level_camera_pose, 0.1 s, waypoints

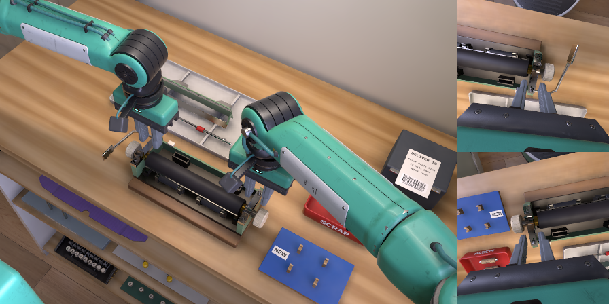R 90 730 435, 0 100 -1, -86 0 50, 22. L -116 728 554, 0 100 -1, -86 0 50, 22. Base. Camera 812, 4 81 59, 100 -5 0
R523682359500600499414500550022 L471682388500600499414500550022 B500500500

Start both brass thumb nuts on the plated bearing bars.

R523676362499600500414499551022 L471675393500600500409500540022 B499500500
